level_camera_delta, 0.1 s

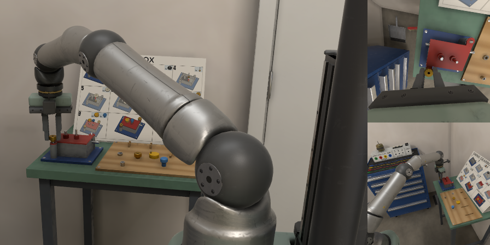R -355 436 1166, 0 100 0, 99 0 16, 21. Base. Camera 502, 1 31 95, 100 -4 0

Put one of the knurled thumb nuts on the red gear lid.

R500501500500553500499 B500500500
